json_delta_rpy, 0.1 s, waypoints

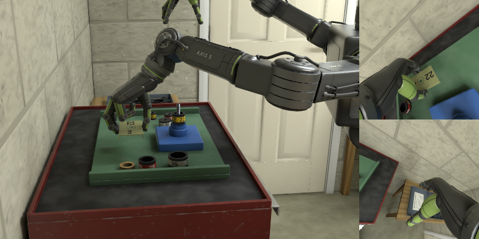R 564 -174 271, 0 0 -100, 100 0 0, 96, tips 15 -12 123, 21 106 124, 4 106 125, -13 107 122, -28 104 102. L 610 334 74, 0 -1 -100, -96 -28 1, 50, tips 15 -13 124, 24 -78 126, 7 -78 125, -9 -40 59, -21 -40 54. Base. Camera 324 1300 431, 16 -93 -32, -99 -17 0

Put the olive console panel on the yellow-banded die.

{"right": {"position": {"x": -1.0, "y": -1.0, "z": 0.4}, "rotation": {"roll": 0.1, "pitch": -0.1, "yaw": 0.0}}, "left": {"position": {"x": -66.1, "y": -40.0, "z": 64.6}, "rotation": {"roll": 0.5, "pitch": 0.0, "yaw": 10.2}, "grip": 0.38, "thumb": {"thumb_x": 2.0, "thumb_y": -27.6, "thumb_z": -5.1}, "index": {"index_x": -1.3, "index_y": 14.3, "index_z": -2.1}, "middle": {"middle_x": -0.4, "middle_y": 12.4, "middle_z": -2.9}, "ring": {"ring_x": 0.0, "ring_y": -1.1, "ring_z": -2.2}, "little": {"little_x": -0.3, "little_y": -1.8, "little_z": -3.2}}, "base": {"forward": -0.4, "left": 0.1, "turn_left": 0.0}}
